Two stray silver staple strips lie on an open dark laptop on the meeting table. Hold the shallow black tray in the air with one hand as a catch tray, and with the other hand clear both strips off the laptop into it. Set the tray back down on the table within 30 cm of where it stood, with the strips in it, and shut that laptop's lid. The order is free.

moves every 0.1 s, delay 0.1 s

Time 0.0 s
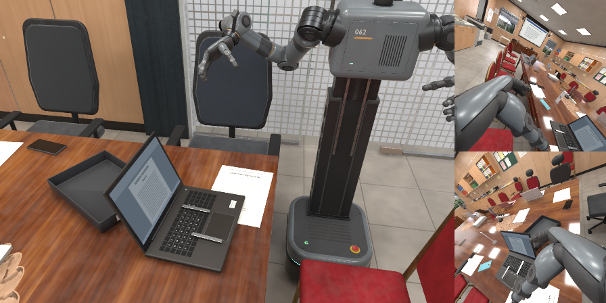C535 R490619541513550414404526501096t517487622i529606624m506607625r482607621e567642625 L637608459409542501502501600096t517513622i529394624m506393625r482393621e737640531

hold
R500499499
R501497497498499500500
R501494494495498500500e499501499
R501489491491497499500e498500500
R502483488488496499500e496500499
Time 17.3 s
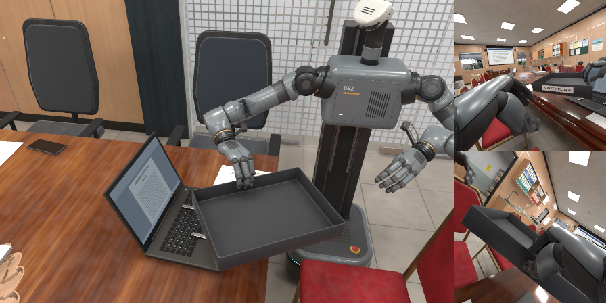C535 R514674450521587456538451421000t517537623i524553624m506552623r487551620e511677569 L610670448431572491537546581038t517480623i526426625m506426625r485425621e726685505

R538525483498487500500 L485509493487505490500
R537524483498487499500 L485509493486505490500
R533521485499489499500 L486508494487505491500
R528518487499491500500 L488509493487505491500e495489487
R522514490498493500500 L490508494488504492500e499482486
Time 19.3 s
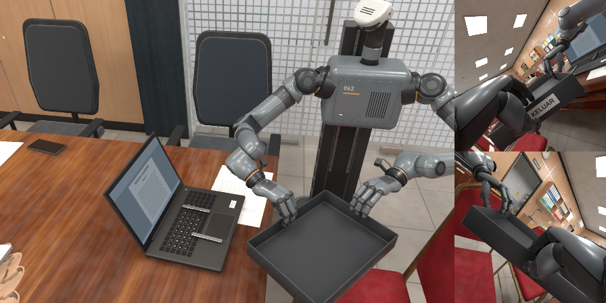C535 R542694436535587465561451438000t517537623i524553624m506552623r487551620e519685551 L597692439452580464565560546038t517480623i526426625m506426625r485425621e721674492

hold
L500500500
hold
Lt500498500i500502500m500504499r500503500
Lt500495500i500505500m500506499r500505500
Lm500506500r500505500
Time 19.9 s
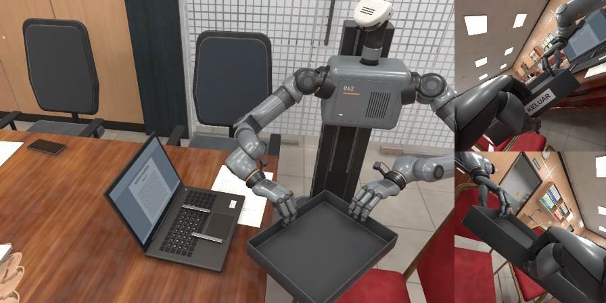C535 R542694436535587465561451438000t517537623i524553624m506552623r487551620e519685551 L597695439452580464565560546037t517480623i526427625m506426625r485426621e721675493

Lt500496500i500505500m500505500r500505500
Lt500497500i500505500m500505500r500505500
Lt500497500i500505500m500505500r500505500
Lt500496500i500499500m500505500r500505500
Li500499500m500505500r500505500
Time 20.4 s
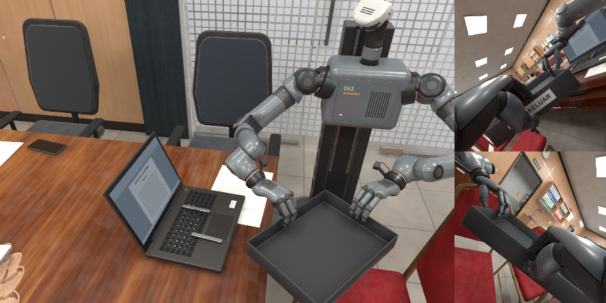C535 R542694436535587465561451438000t517537623i524553624m506552623r487551620e519685551 L597694439452580464565560546023t517474623i525434625m506435625r486434621e721675493

Lt500496500m500505500r500505500
Lt500496500m500501500r501506500
Lt500496500m500499500r500500499
Lt500496500r500499499
Lt500496500
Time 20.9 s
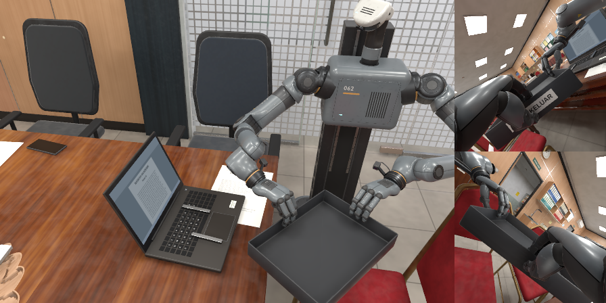C535 R543694436535587465561451438000t516537623i524553624m506552623r487551620e519685551 L597694439452580464565560546016t517468623i525433625m506439625r486440621e721675493

Lt500496500
Lt500496500
Lt500496500
Lt500496500
Lt500496500
Lt500499500i500501500m500501500
Lt500494498i500505499m500503499
Lt501488495i499508498m500505498r500502500
Lt502484493i499509497m500506497r500502499
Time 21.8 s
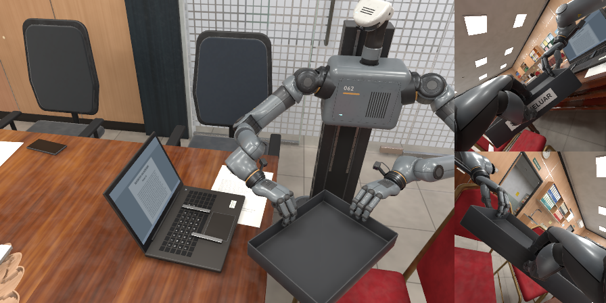C535 R542694436535587465561451438000t516537623i524553624m506552623r487551620e519685551 L597695439452580464565560546006t517459623i525435624m506439625r486438621e721675493

Lr500503499
Li499507498m500506498r500503499
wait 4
L501499501
hold
hold
L501499500
hold
R500499500500500500500t504528488i499485493m500494497r500495497 Lt503483493i499509498m500507497r500504499
Rt501510497i500495498m500498499r500498499 Lt505471485i499516495m500511495r500505498
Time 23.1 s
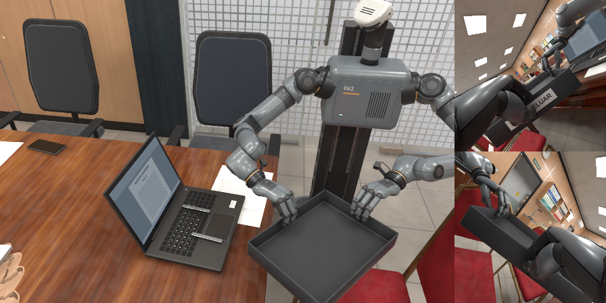C535 R543694436535587465561451438000t516537623i524553624m506552623r487551620e519685551 L597694439452580464566560546002t517457622i525437624m506440625r486439621e721675493

Rt500499500i500501500m500501500r500501500 Lt506467481i499518493m500512494r500506498
Rt500499500i500501500m500501500r500501500 Li499518493m500512494
Rt500498500i500501500m500502500r500501500
Rt500498500i500501500m500502500r500502500 Lr500506498
Rt500495500i501506500m500507500r499508500
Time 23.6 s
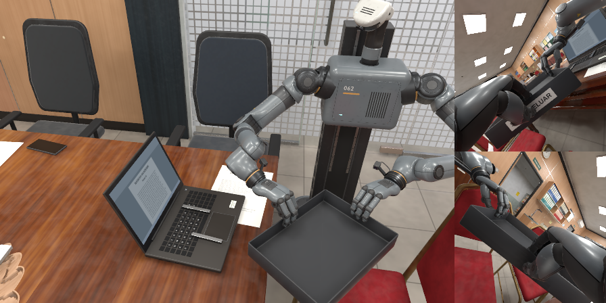C535 R543694436535587466561451438005t517534623i524556625m506554624r487553621e519685551 L597695439452580464566559546000t517456622i525438623m506441624r486440621e721675493

Rt500490500i501512500m500512501r499512500
Rt500486500i502516500m500515500r499516500
Rt500490500m500513500r499513500
Rm500508500r499509500 L500498501
hold
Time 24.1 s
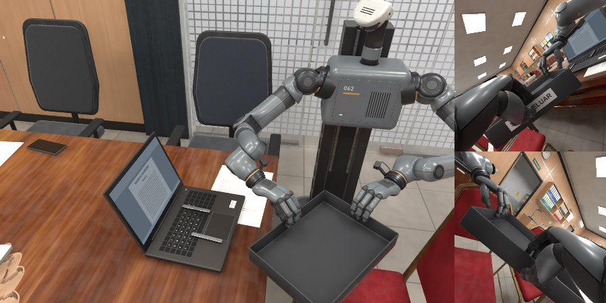C535 R542694436535587465561450438034t516521623i526572625m506570624r485570621e519685551 L597695439453581465566559547001t517456622i525438623m506441624r486440621e721674492

hold
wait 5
Lm500512494r500507497
hold
R500498501
R500491502
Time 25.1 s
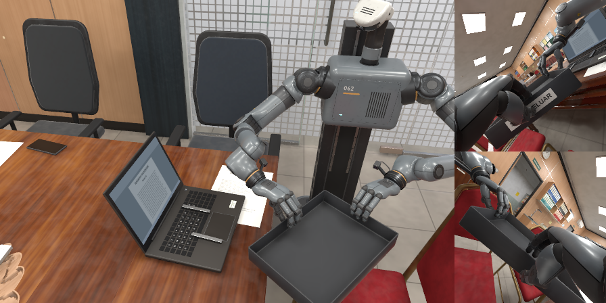C535 R542694436535587465561451438038t516519623i526574625m506574624r485574621e519685551 L597695439453581465566559546001t517456622i525438623m506441624r486440621e721674492

R499482502
R498473503
R498468503
R498467503
R498471503
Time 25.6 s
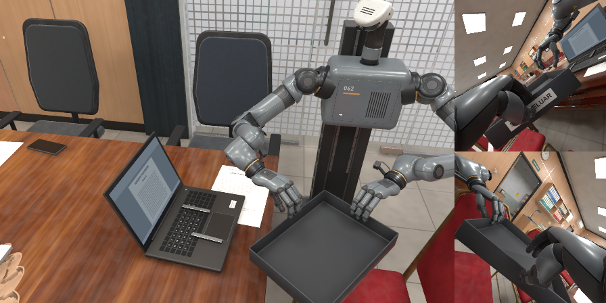C535 R542683437535587465561451438038t516519623i526574625m506574624r485574621e516681550 L597695439453581465566559546001t517457622i525438623m506441624r486440620e721674492

R499483502
hold
hold
hold
hold
hold
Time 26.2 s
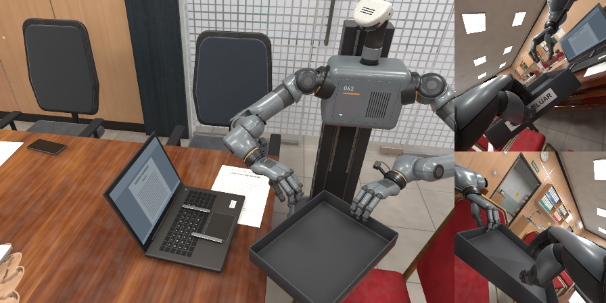C535 R541675437535587465561450438038t516519623i526574625m506574624r485574621e515678549 L597695439453581465566559546001t517457622i525438623m506441624r486440620e721674492

R500500501 L500498500
hold
L500498501
hold
Lt506469482
hold
Rt500497501i500505501m500496498r500499500
Rt500487502i501515502m500484488r501486494
Rt500476500i502522501m500472469r502471477
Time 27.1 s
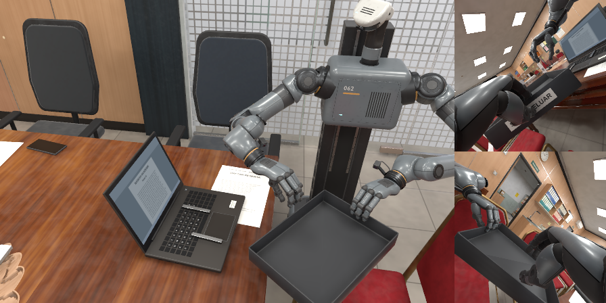C535 R541675437535587465561450438040t516517624i526577625m506571623r485574621e515679549 L597694439453581465566559546001t517457622i525438623m506441624r486440620e721674492

Rt501474498i503525498m500476460r502469458
Rt501481497m500488466r501482456
Rm500497486r500494474
Rt500496499m500499494
Rm500500497r500500495
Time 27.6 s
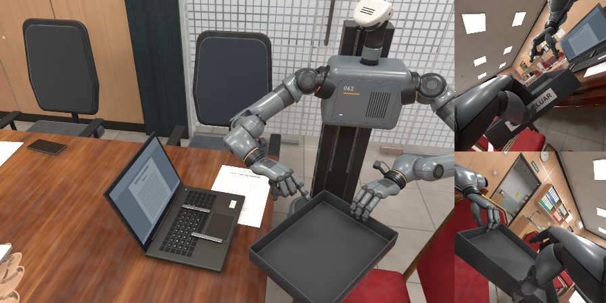C535 R541675437535587465561450438069t517488622i529605624m506544579r487540571e515679549 L597694439453581465566559546001t517457622i525438623m506441624r486440620e721674492

hold
R499500501500501500500t500502501i500498501
R494501504500504502500t500508502i499492501m500500499
R487501507501508504500t500511502i499489501 L501498500498500503500
R482501509502512506500t500511501i499488499
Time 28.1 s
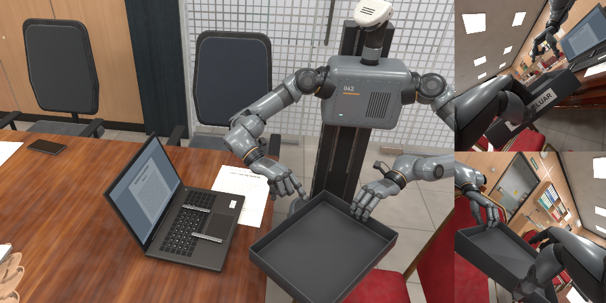C535 R539676438532588464559452435063t517492623i528599625m506544575r487540567e515679550 L597694439453581465566559546001t517457622i525438623m506441624r486440620e721674492

R479502511502514507500t500510498i499489494 L501498501498500503500
R476502512502515507500t500510493i499488488e490490525
R475502512502515507500t500511487i499488486 L500499501499500503500
R474502512503516508500t500511486i499490490
R474503512503516508500t500510490i499490495 L500499500498500502500
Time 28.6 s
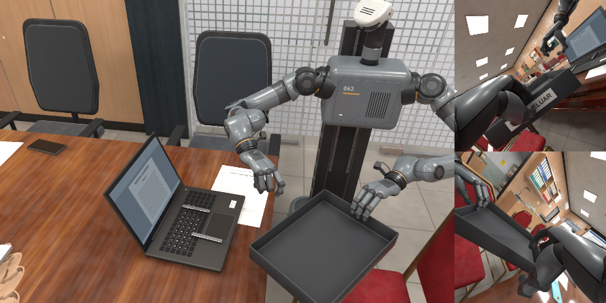C535 R525677444510592463544462419033t517511615i527578612m506544575r487540567e510674563 L597694439450579464564561546001t517457622i525438623m506441624r486440620e722675493

R475503512502516508500t500510496i500498499 L501499500498500502500
R474503512502516508500t500503499i500496500
R474503511503516508500t500504500 L501499501498500502500
R474503511503516508500
R474503511503516508500t500500499 L500498500t505469483m500513493r500508497
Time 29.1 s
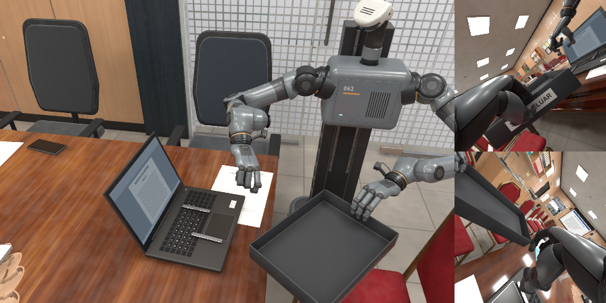C535 R509679451485594469521472406019t517521608i526570609m506544575r487540567e508671572 L597695439450578464564562546001t517457622i525438623m506441624r486440620e722676494

R473503511503516508500t500502499i500496499m500500499r500500499 L500498500
R473504511503516509500t500500499i500500499m500500501r500501500
R474504511502517509500t500502500i500498499m500500499
R474506511502517508500i500502500m500500501
R473510510503516508500
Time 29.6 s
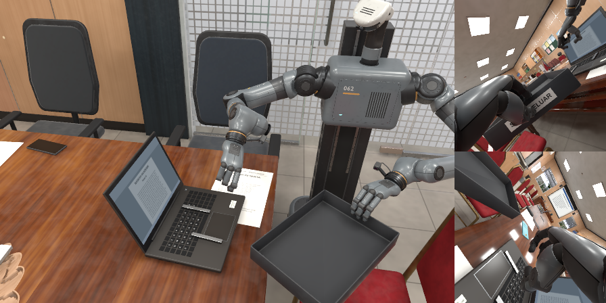C535 R494681458463591482495479402016t518523607i526568608m506544575r487541567e508670576 L597694439450578464564562546001t517457622i525438623m506442624r486441620e722676494

R473515510503516508500r500499500
R473520510503516508500t500499500
R473525510503516508500
R474528509502516508500
R477528508502514507500
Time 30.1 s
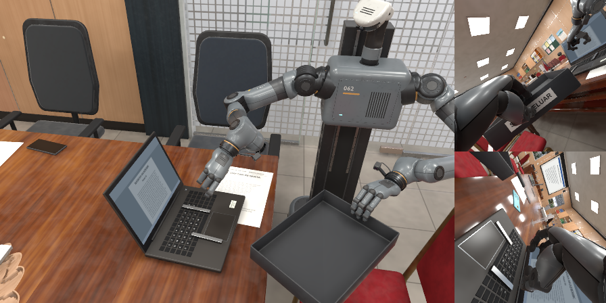C535 R478692465447585502468482407017t517523607i526569608m506544575r487540567e509672575 L597694439450578464564562546001t517457622i525438623m506442624r486441620e722676494

R480525508502512506500
R483520507502510505500
R487515505501507504500
R494507502501504502500
R499502501
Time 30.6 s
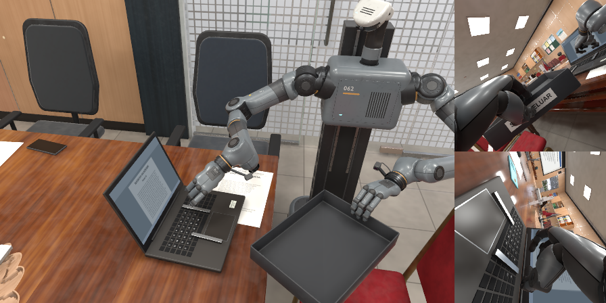C535 R469703469441579515452481414017t517523607i526569608m506544575r487540567e511677573 L597694439450578464564562546001t517457622i525438623m506442624r486441620e722676494

hold
hold
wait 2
R499510500
R497521499501501501500e502504498
R498523499e502504498
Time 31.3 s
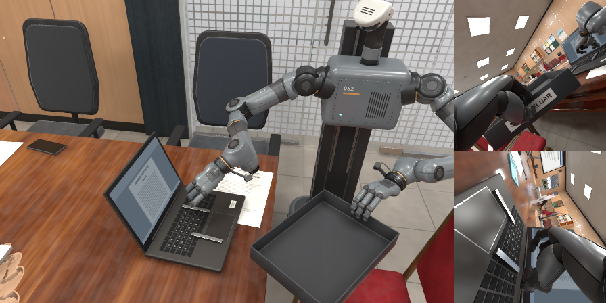C535 R468705469441579516452481414017t517523607i526569608m506544575r487540567e512678572 L597694439450578464564562546001t517457622i525438623m506442624r486441620e722676494

R499519500500500500500
R500511501
hold
hold
hold
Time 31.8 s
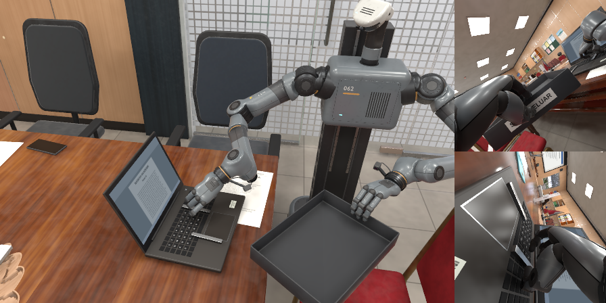C535 R468713469441579517452482414017t517523607i526569608m506544575r487540567e513680572 L597694439450578464564562546001t517457622i525438623m506442624r486441620e722676494

R500500500
R500501500 Lt506470484i499517494r500508496
R501503500
R501504500
R500504500
R500504501
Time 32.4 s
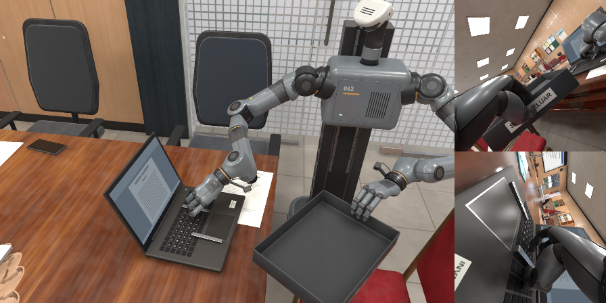C535 R468714468441579517451482414017t517523607i526569608m506544575r487540567e513680571 L597694439450578464564562546001t518457622i525438624m506442624r486442619e722676494

R500503501 Lr500505497
R500499500 L500500500500500500500
R500499500 L500500500
hold
hold
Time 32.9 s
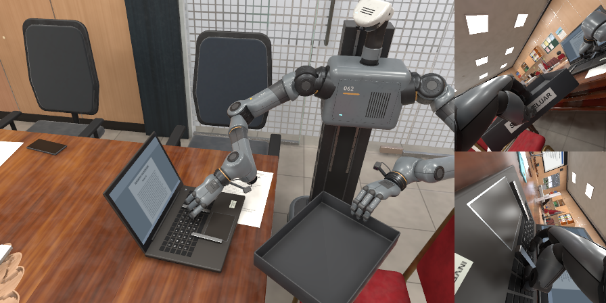C535 R468715468441579517452482414017t517523607i526569608m506544575r487540567e513681571 L597695439451580465564561547001t518457622i525437624m506442624r486442619e722675493

hold
hold
Rt500502500i500498500
Rt500505500i500496500
hold
Ri500496500
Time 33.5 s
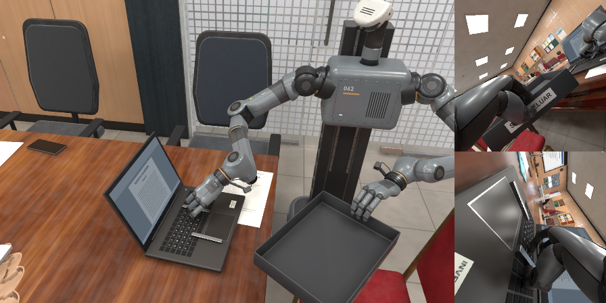C535 R468715468441579517452482414013t517526607i526567608m506544575r487540567e513681571 L597695439451580465564561547001t518457622i525438624m506442624r486442619e722675493

Rt500502500i500496500
Ri500496500 Lt504470483r500504498
Rt500502500i500496500
Rt500503500i500496500
Rt500503500i500496500
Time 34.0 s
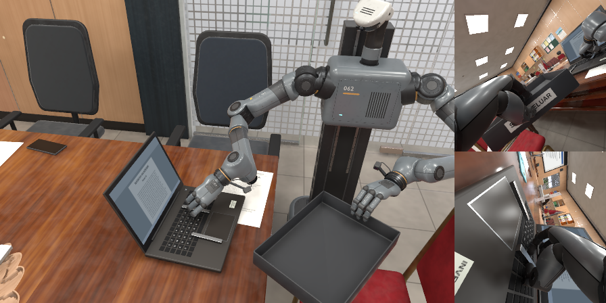C535 R468715468441579517452482414007t518529607i525561608m506544575r487540567e513681571 L597695439451580465564561547001t517457622i525438624m506442624r486442619e722675493

Rt500503500i500496500
Rt500503500i500496500
Rt500499500i500500501m500500499
R500500501t500501499i500499499r500500499
R500501501t501504497i500496497m500500497r500500497
Rt501505498i500495497m500500497
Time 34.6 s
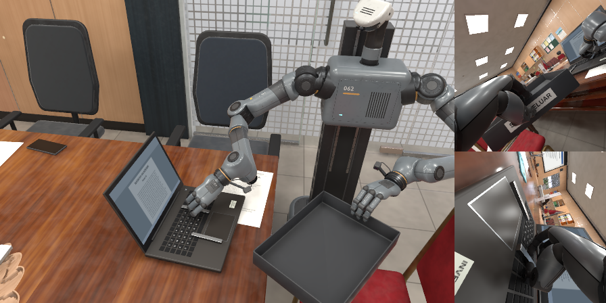C535 R468715468441579517452482414003t517531607i525557609m506544575r487540566e513681571 L597695439451580465564561547001t517457622i525438624m506442624r486442619e722675493

R500501500m500500497r500500497
R501502500t501506499i500494498m500500497r500500497
Rm500500497r500500497
Rm500500497r500500497
Rm500500497r500500497
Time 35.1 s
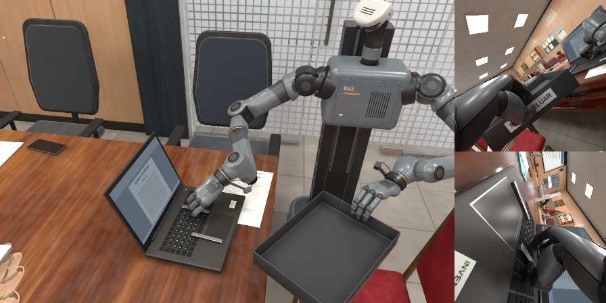C535 R468715468440579517452481414001t517533607i525557609m506544570r487540561e513681571 L597695439451579465564561547001t517457622i525438624m506442624r486442619e722675493

hold
Rm500500497r500501498
hold
Rm500500497r500501499
hold
R500499500m500501498r500501499
R500494501
R500487501
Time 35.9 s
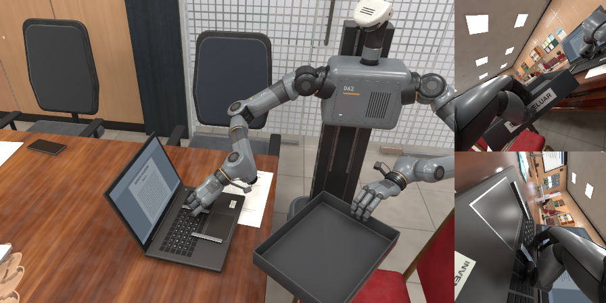C535 R468715468441579517452482414001t517533607i525557609m506545563r487542557e513681571 L597695439451579465564561547001t517457622i525438624m506442624r486442619e722675493

R502477499500499500500
R505470496
R511464491500497500500
R515460488500495500500
R520458483500493500500 Lt504470484i499518493r500504498
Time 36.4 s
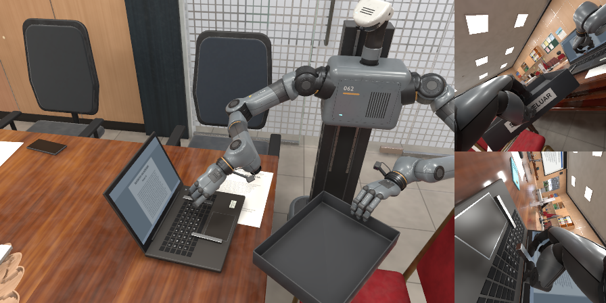C535 R471700465440579514455482413002t517533607i525557609m506545563r487542557e511677570 L597695439451580465564561547001t517457622i525438624m506442624r486442619e722675493

R525461480500491499500e495487482
R530468475500490499500
R535478471500488499500
R538489468500487499500
R539496467500487499500
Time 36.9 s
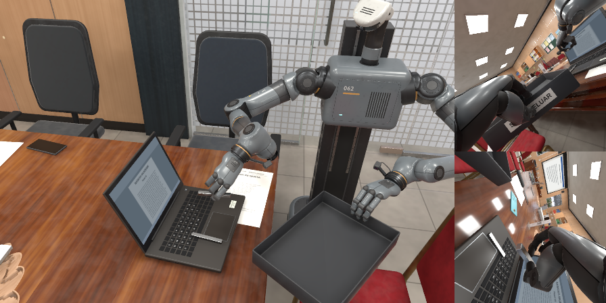C535 R487684451440580503472483406002t517533607i525557609m506545563r487542557e509672560 L597695439451580465564561547001t517457622i525438624m506442624r486441619e722675493

R539498466500487499500
R538499467499486499500
R539499467499486499500
R539499467500487499500
R539499467500487499500
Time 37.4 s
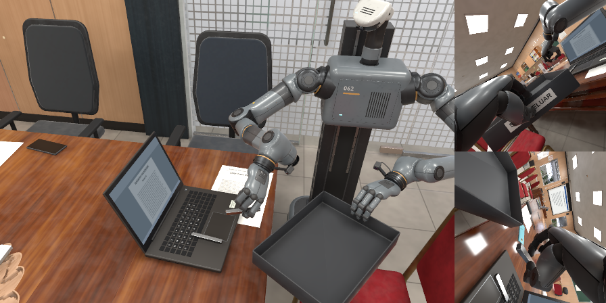C535 R508683431442581488496483402002t517533607i525557609m506545563r487542557e514674545 L597695439451580465564561547001t517457622i525438624m506442624r486441619e722675493

R539499467499486498500
R538499467499486498500
R538499467499486499500
R538499467500486499500
R538499466500486499500
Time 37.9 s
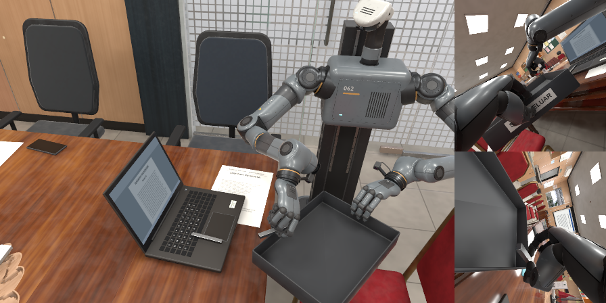C535 R529683411449582474522483404002t517533607i525557609m506545563r487542557e522674530 L597695439451580465564561547001t517457622i525438624m506442624r486441619e722675493

R538499466499487499500i500494496r500501499
R537500467499487499500
R533509471499488499500
R527520477499490499500
R515529487500494499500
